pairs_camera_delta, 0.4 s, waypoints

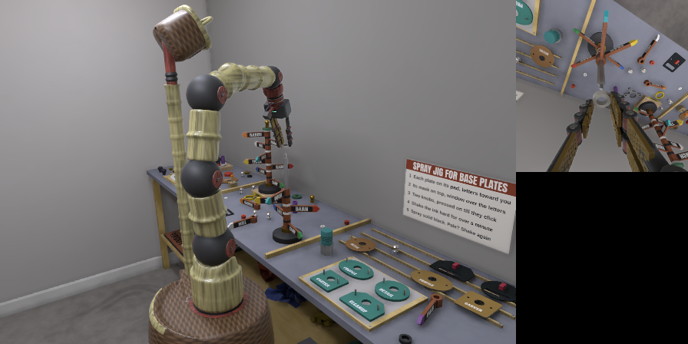R 109 -125 1580, 23 79 57, -87 -10 49, 30. Base. Camera 761, -5 -96 -28

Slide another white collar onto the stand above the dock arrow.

position x=+5 y=+116 z=+33 rotation rx=+1.5 ry=+0.2 rz=-0.8 grip=-4 | base forward=+0 left=+0 turn_left=+0.0
